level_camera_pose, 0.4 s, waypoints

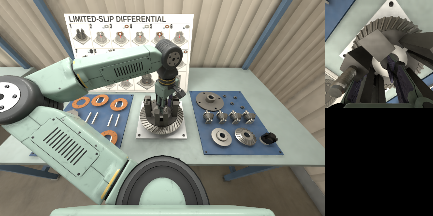R 17 394 340, 0 100 0, -70 0 -71, 43. Base. Head 0 50. Camera 459, 0 77 64, 100 0 0
R504598335500600500430500429043 B500500500 E500500

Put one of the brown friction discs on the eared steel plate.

R501570336
